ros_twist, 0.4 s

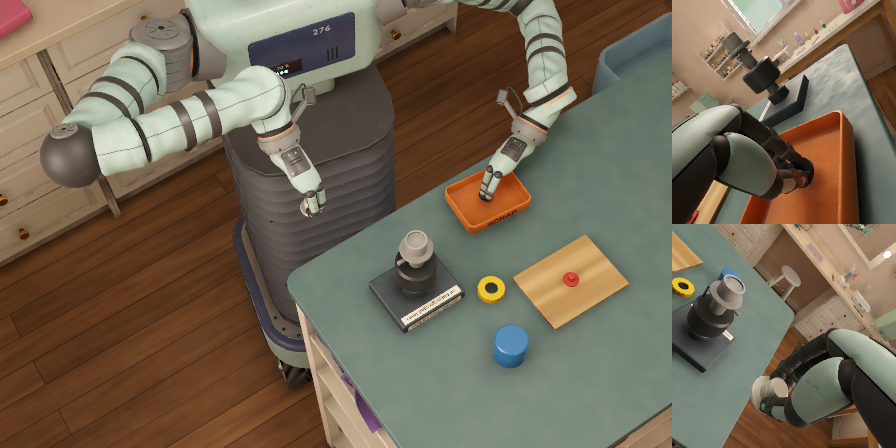R 374 -83 230, 0 0 -100, 99 17 0, 14, tips 13 26 104, 18 53 105, 4 51 105. L 346 249 34, 9 -34 -94, -60 73 -32, 5, tips 13 -28 105, 18 -47 107, 4 -46 105. Camera 1239 -251 1565, -51 12 -85, 34 94 -7

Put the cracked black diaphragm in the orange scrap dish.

right_twist: {linear: {x: 0.000, y: 0.000, z: 0.000}, angular: {x: 0.00, y: 0.00, z: 0.00}}
right_gripper: {position: 0.001}
right_thumb: {thumb_x: 0.000, thumb_y: 0.000, thumb_z: 0.000}
right_index: {index_x: 0.000, index_y: 0.000, index_z: 0.000}
right_middle: {middle_x: 0.000, middle_y: 0.000, middle_z: 0.000}
left_twist: {linear: {x: 0.001, y: 0.000, z: -0.019}, angular: {x: 0.00, y: 0.00, z: 0.00}}
left_gripper: {position: 0.009}
left_thumb: {thumb_x: -0.002, thumb_y: 0.017, thumb_z: 0.002}
left_index: {index_x: 0.001, index_y: -0.017, index_z: 0.002}
left_middle: {middle_x: 0.001, middle_y: -0.011, middle_z: 0.001}
